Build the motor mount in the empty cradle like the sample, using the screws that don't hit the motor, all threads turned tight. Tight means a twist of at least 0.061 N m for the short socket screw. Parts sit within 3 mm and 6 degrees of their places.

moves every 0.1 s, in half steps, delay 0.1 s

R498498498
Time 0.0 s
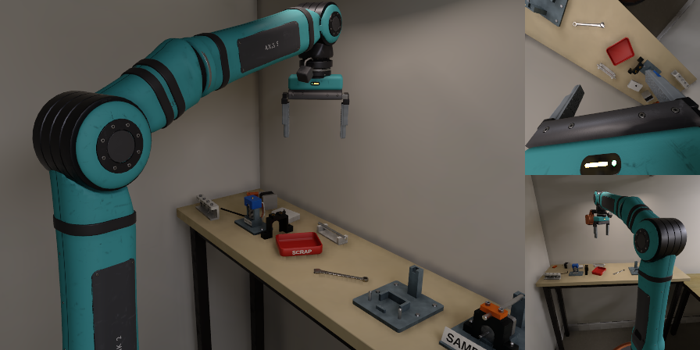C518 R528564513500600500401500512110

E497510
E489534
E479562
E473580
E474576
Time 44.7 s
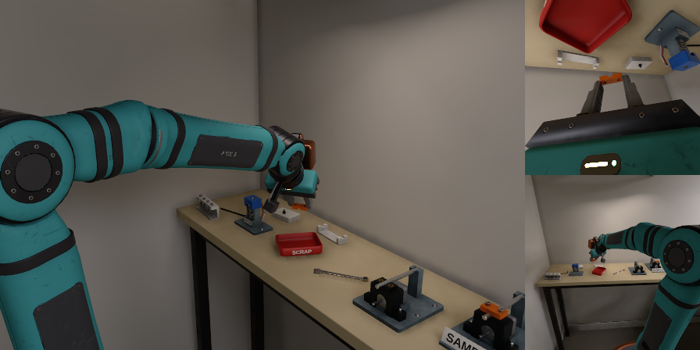C518 R524610525526574562408500540035

R554498368499528498500
R554498368499528498500
R554498367499528498500
R554498367497528499500
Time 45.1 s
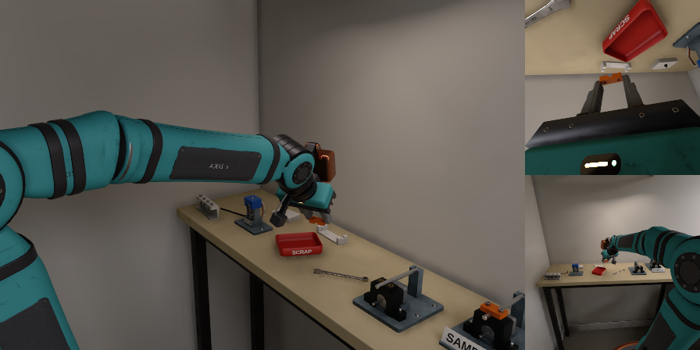C518 R533610503536574557416499554035

R554498366497528499500
R553498366497530499500
R553496365500530500500
R555496365499530498500
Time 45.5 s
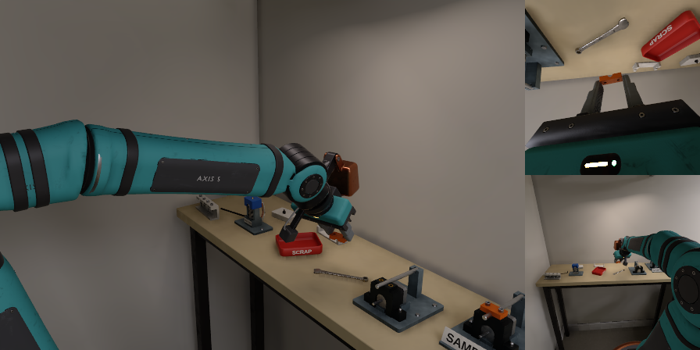C518 R542609481544574550426499567035

R554492366499528499500
R553492368499528499500
R551496377500526500500
R546502394497524500500
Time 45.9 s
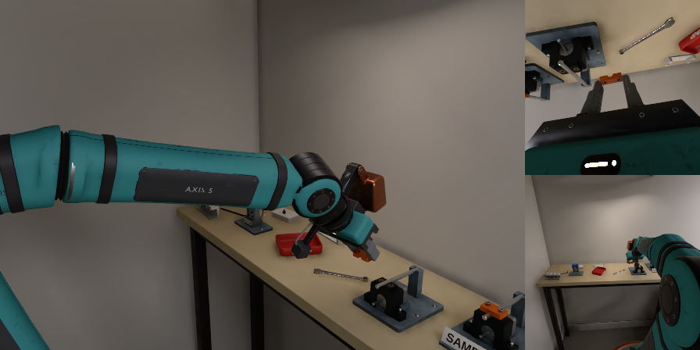C518 R550609461551574544436499576035

R538512425497516500500
R527518455497510500500
R517516480
R507508493500502500500
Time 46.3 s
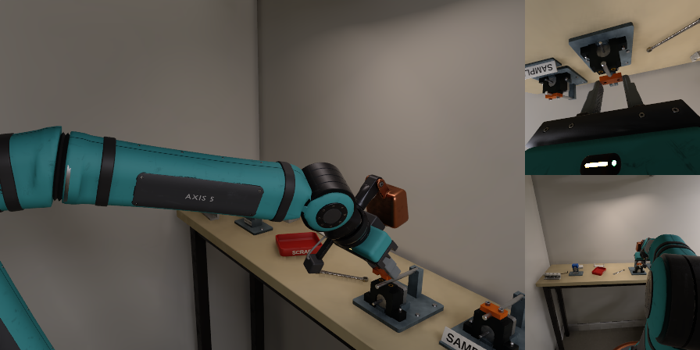C518 R555611449555574538443500582035

hold
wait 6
R499500497
R499504497
R499506497
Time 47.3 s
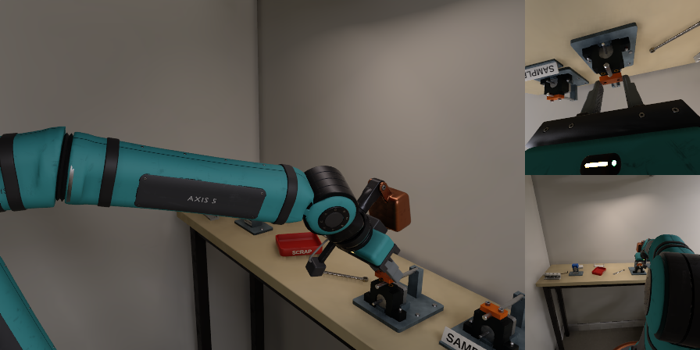C518 R556612449555574538443500582035

R499508497
R499508497500498500500
R499508497
R499508497
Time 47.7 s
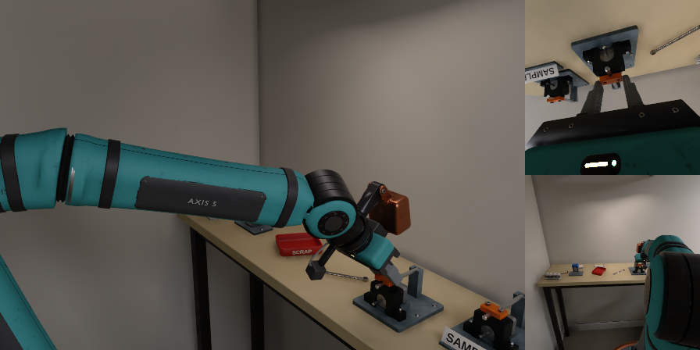C518 R556613449555574538443500582035

hold
hold
hold
hold
R501500498500500500511
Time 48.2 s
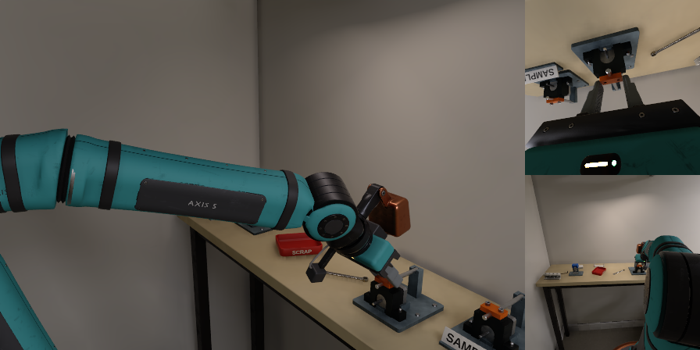C518 R556614449555574538442500582035

hold
hold
hold
R494490498
R487472498
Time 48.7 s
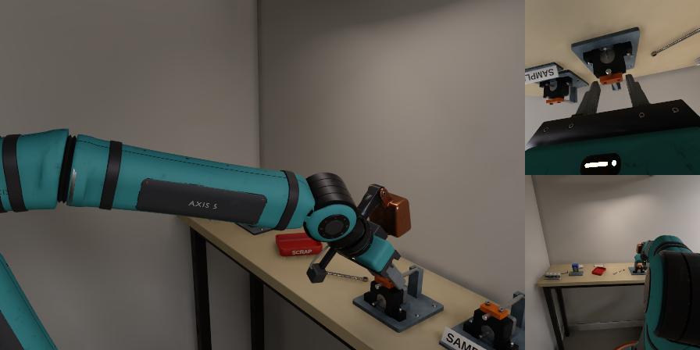C518 R556614449555574538442500582046

R469460513498498503500
R450456540495496507500
R431464574492492511500
R418476597490490515500
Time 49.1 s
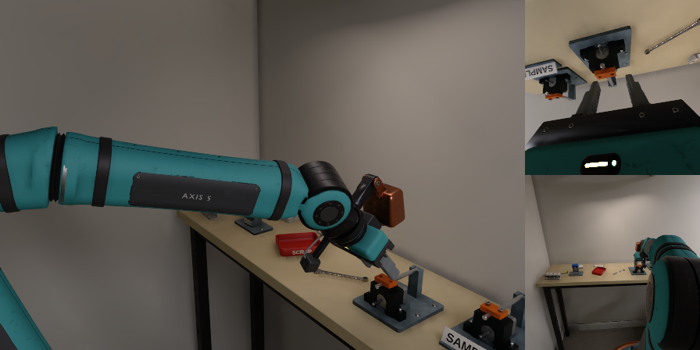C518 R551608453553576538441500581046

R414486608489490515470
R412492614490490517500
R410496615489488517500
R409498617489488517500
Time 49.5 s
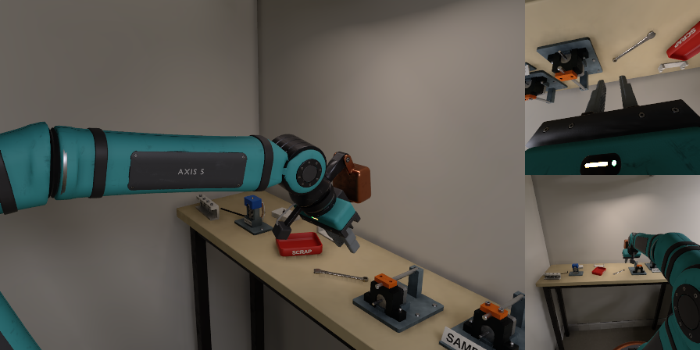C518 R538606468545582535438501578016

R409500617489488517500
R409500617489488517500
R408500616488488516500
R408502616487488515500
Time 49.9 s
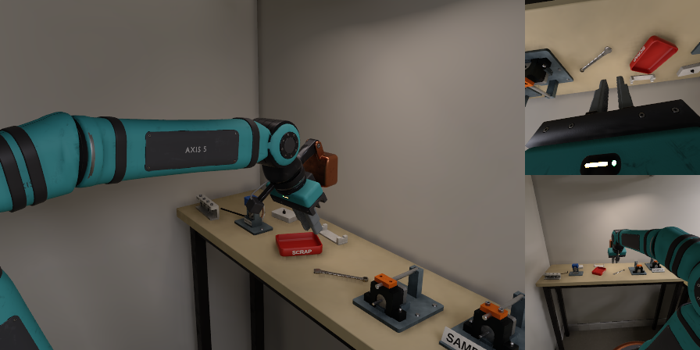C518 R524606487536588532433500574016

R408502616486488515500
R407502616488488516500
R408500615487488516500
R408500615487488515500
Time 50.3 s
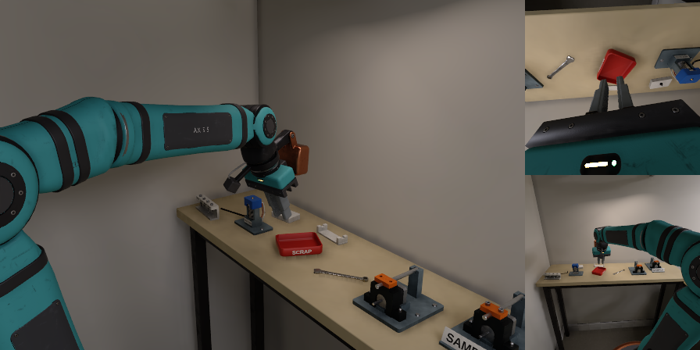C518 R509606507527593526428501570016

R407500615487488515500
R408502616487488515500
R409502615486488515500
R408504615485488513500
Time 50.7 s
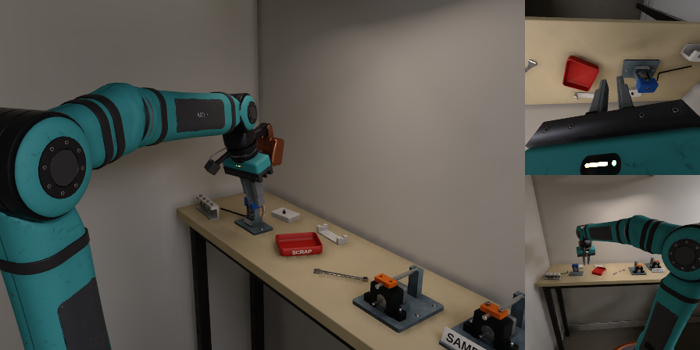C518 R492607529517597519423501564016

R408506615485488513500
R407506615486488514500
R408510613485488514500
R409514612485488514500
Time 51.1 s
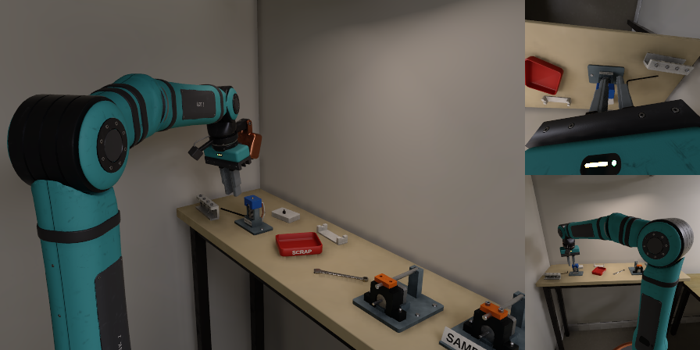C518 R478607545510599512420501560016

R415522608485488513500
R423530597486490512500
R440534576489492509500
R460536549
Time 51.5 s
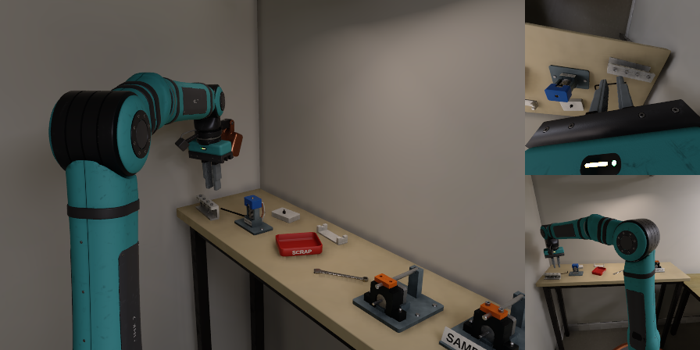C518 R463612566502600502416500553016

R478528525497498502500
R491516508
hold
hold
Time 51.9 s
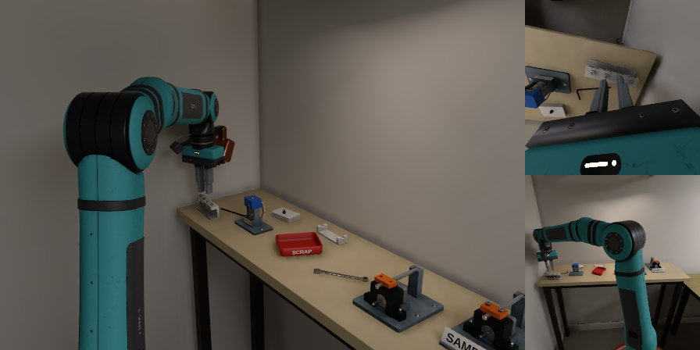C518 R459616570501600500415501552016

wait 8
R502496499
hold
hold
hold
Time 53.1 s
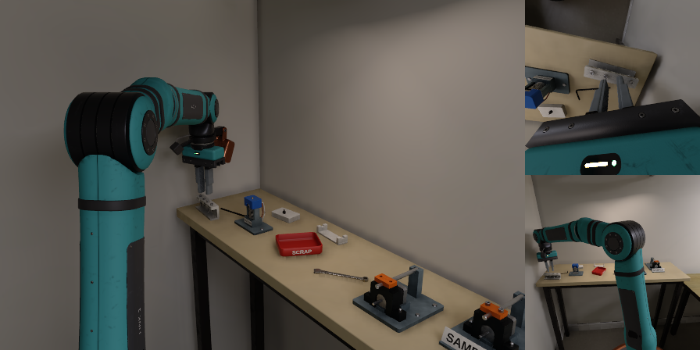C518 R459616571501600500415500552016

hold
R494504506
R492512514
R491518515
R493520511
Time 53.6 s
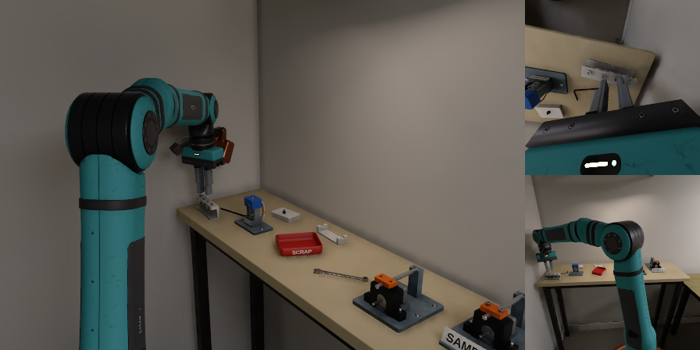C518 R458618572501600500415500552016

R496518505
R498516501
R500512500
hold
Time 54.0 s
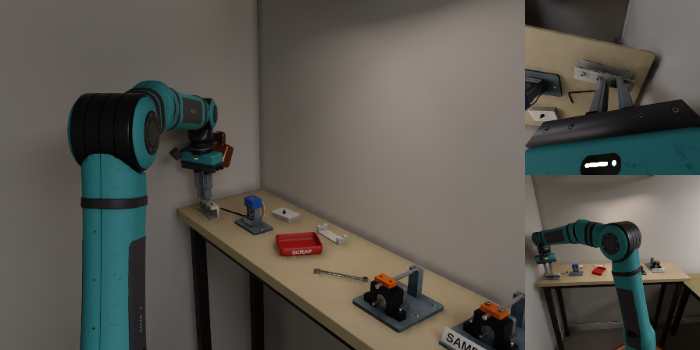C518 R458621573501600500415500552016

hold
hold
R499498498500500500484
hold
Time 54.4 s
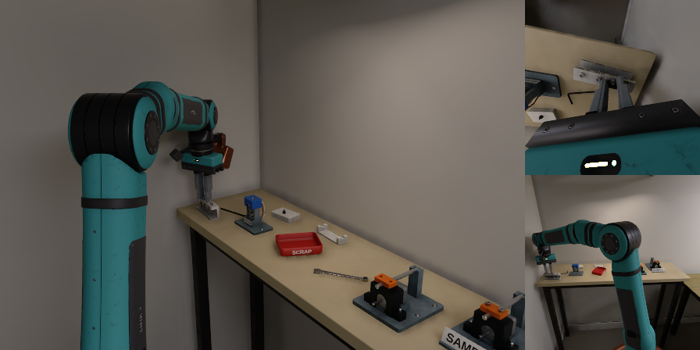C518 R458622573501600500415500552007

hold
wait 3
R501476497
R502456496
R508434490510496496500
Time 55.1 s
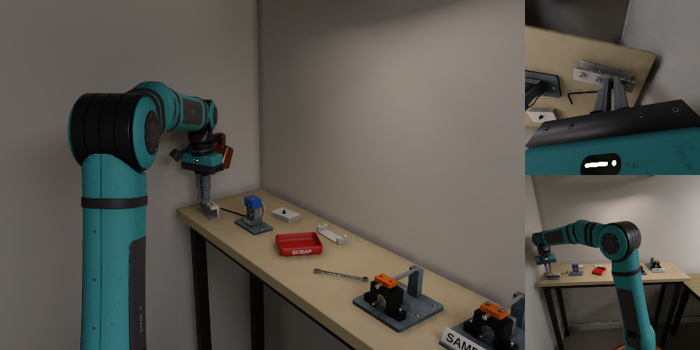C518 R457620573501600500415501552007

R517430482521492492500
R534442468540484485500
R550460452553476480500
R567478431557468479500
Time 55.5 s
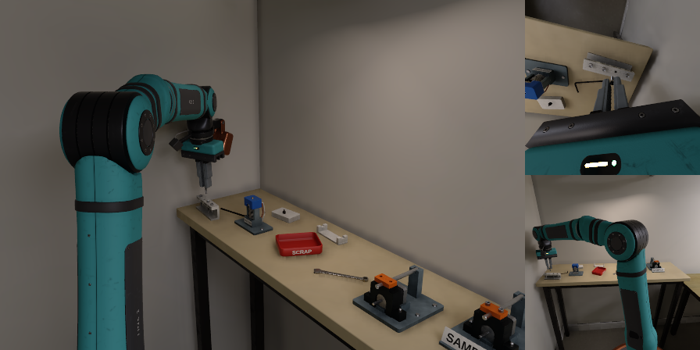C518 R460611571504599510413499549007

R577486413548462480500
R584490399529460482500
R589494389511458485500
R588496385496460487500
